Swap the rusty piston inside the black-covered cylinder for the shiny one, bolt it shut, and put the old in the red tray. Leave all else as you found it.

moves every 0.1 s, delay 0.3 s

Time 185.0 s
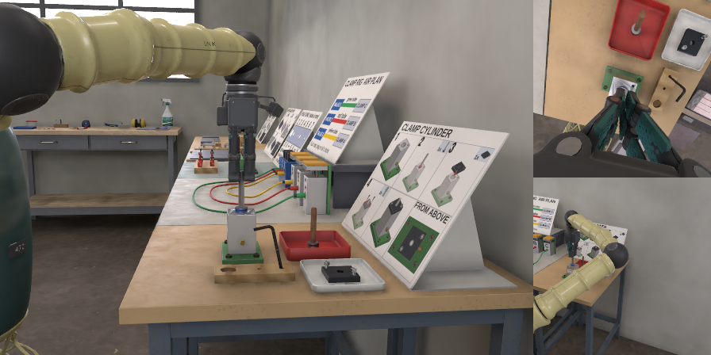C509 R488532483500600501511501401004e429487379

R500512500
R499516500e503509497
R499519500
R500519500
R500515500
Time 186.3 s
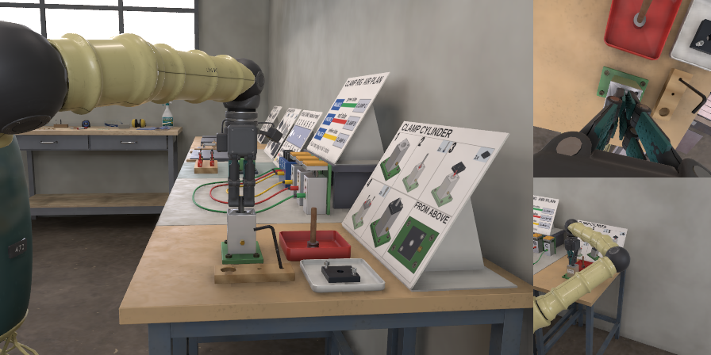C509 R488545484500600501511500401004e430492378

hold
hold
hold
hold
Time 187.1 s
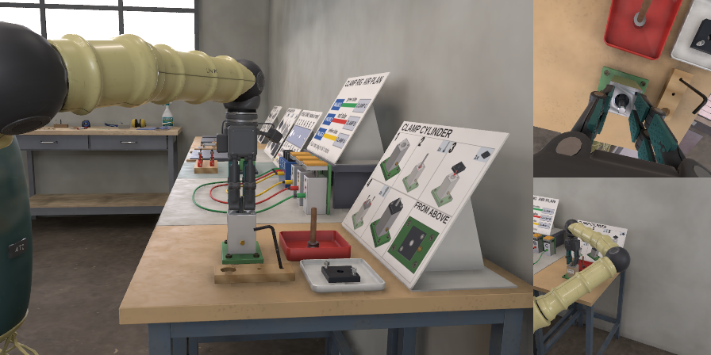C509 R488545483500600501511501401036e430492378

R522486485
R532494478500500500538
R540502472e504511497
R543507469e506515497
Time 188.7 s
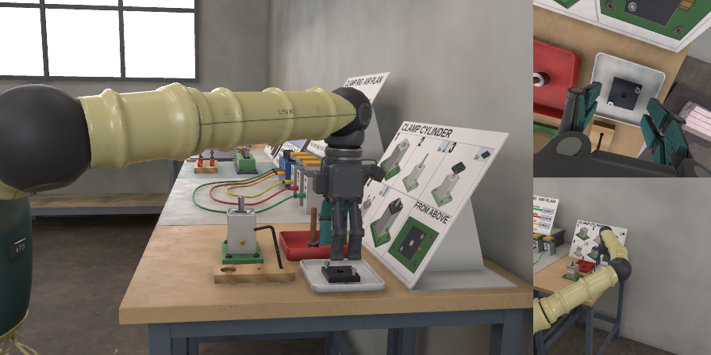C509 R534560450500600501511501401074e438508377

hold
R500503501500500500494
R500507501
R500512500
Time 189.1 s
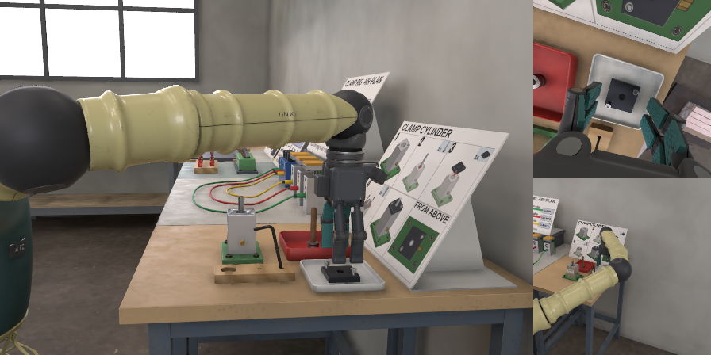C509 R534560450500600501510501401074e438508377

R500515500
R499515500
R499512501e501509497
R500508501
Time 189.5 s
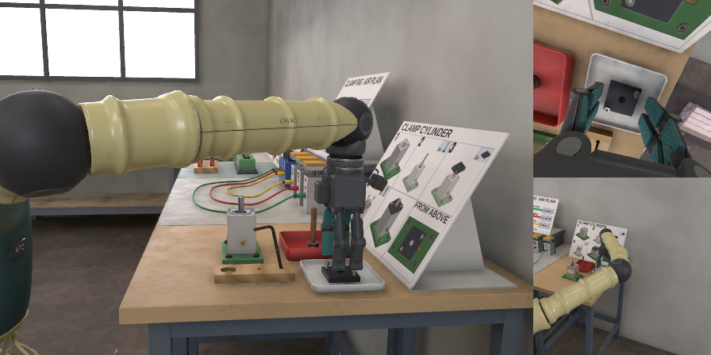C509 R534565450500600501510501401068e438510377

R500505500
hold
hold
R500500501500500500460
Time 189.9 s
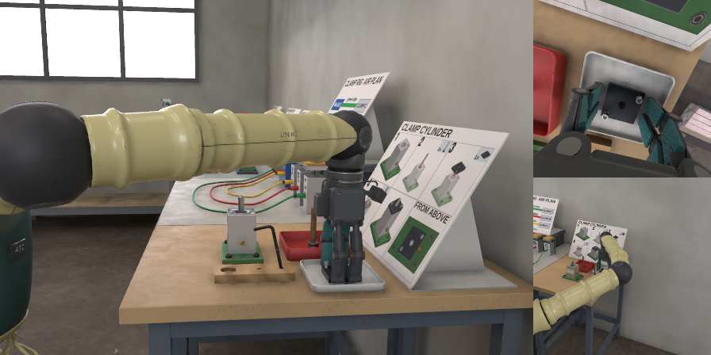C509 R534569450500600501510501401068e438513376

R500500501500500500460
R500500500500500500460
R500499500500500500490
R500499500500500500490
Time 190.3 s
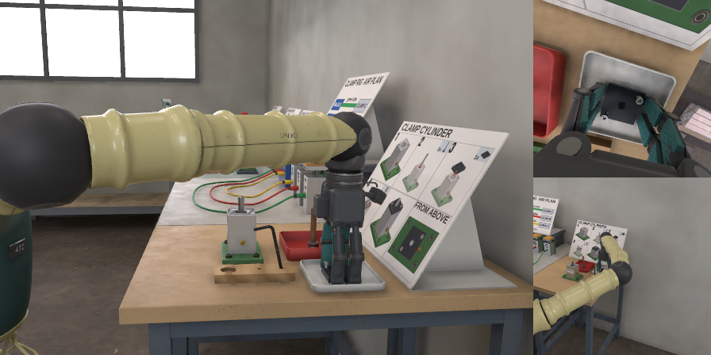C509 R534569450500600501510501401056e438513376

R500500501500500500490
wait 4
R500497500
R500494500
R500490500
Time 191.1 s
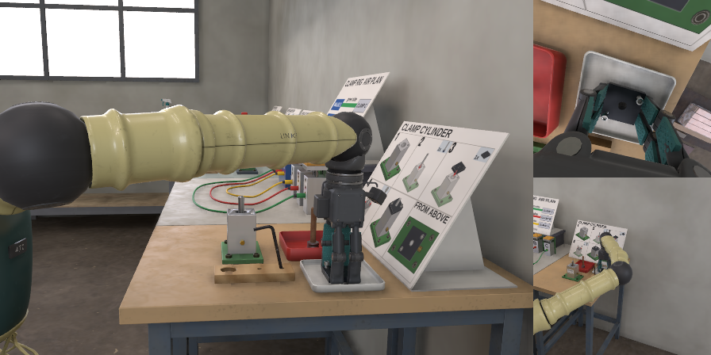C509 R534569450500600501510501401056e438513376

R499488501
R497485502
R493482505
R486472510e496488500
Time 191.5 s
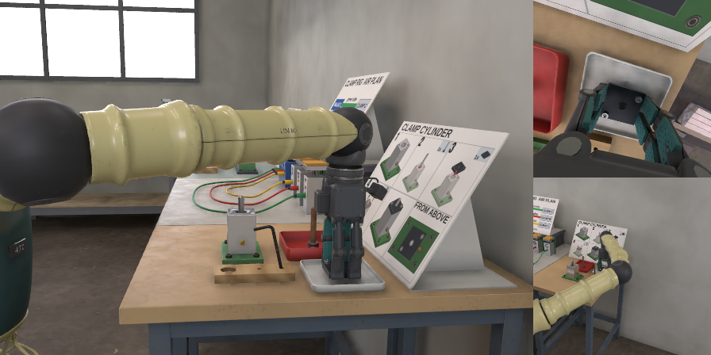C509 R534566450500600501510501401056e438511376

R480463515e494484500
R474457519e492479501
R469459522e491477502
R464468526e491480501
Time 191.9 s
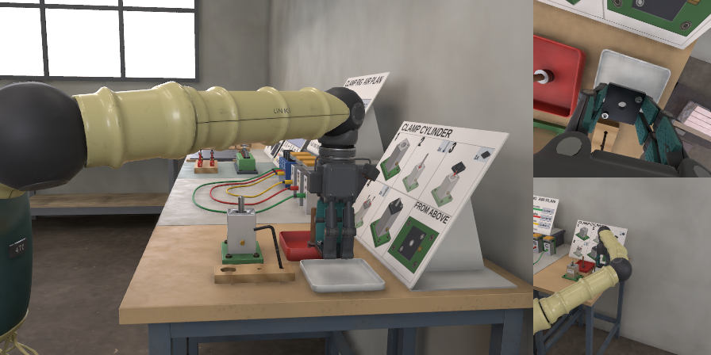C509 R527552455501600501510501401056e436505376

R459477530e492482501
R455484532e493485501
R454489533e494487501
R455493533500500501500e496489503
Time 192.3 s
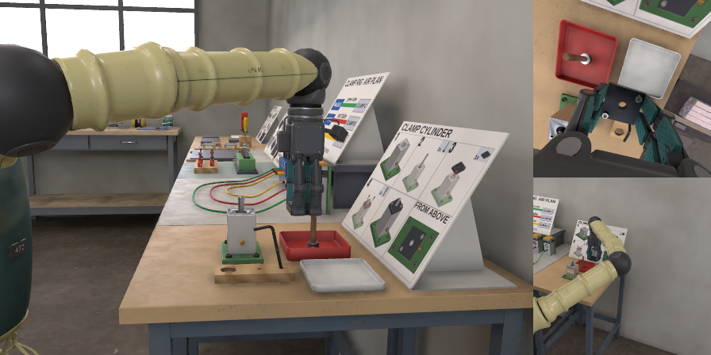C509 R513540465501600501510501401056e432496377

R458495531e498490505
R467498524
R479500515
R490501507
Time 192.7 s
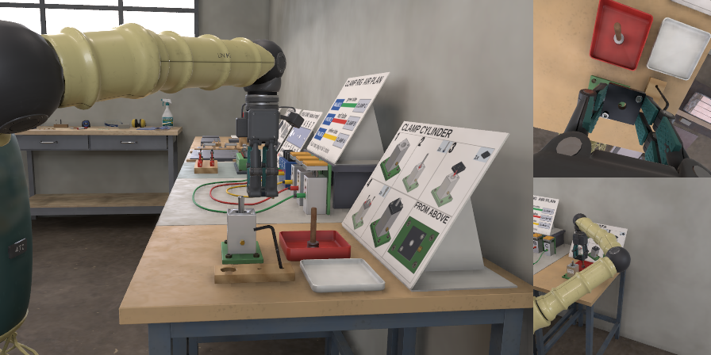C509 R494536479501600501511500401056e430491378

hold
hold
hold
hold
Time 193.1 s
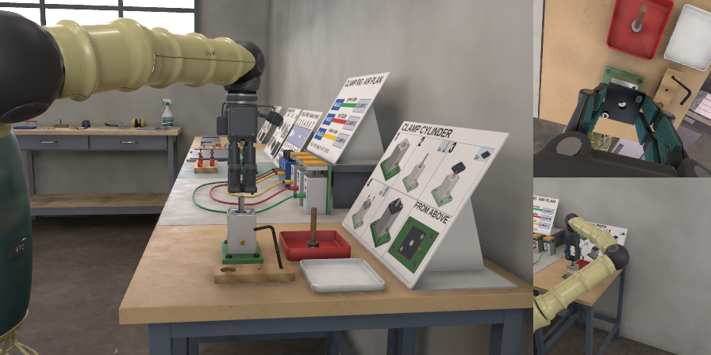C509 R488537483500600501511501401056e429489378

R500501501
R500502501
R499505501
R499507500
R500507500
R500506500
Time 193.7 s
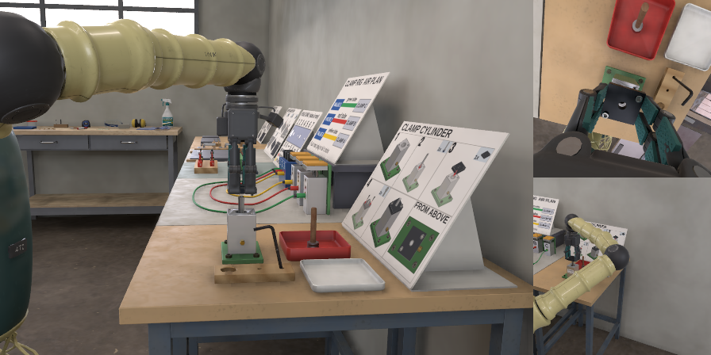C509 R488538484500600501511501401056e429489378

R500504501
R500503500
R500501500
hold
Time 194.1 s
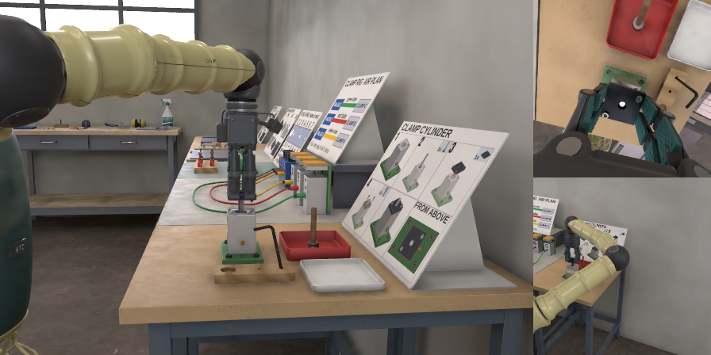C509 R488541484500600501511501401056e430490378

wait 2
R500502501
R500505501e502505499
R500509500e503507498
R500511500
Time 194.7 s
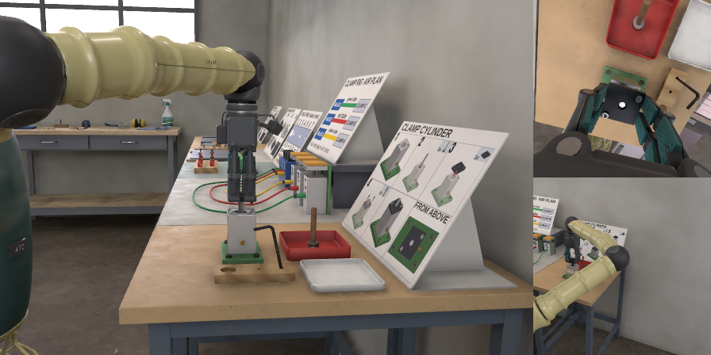C509 R488541484500600501510501401056e430491378

R499511500
R499509501
R500505500
R500503500
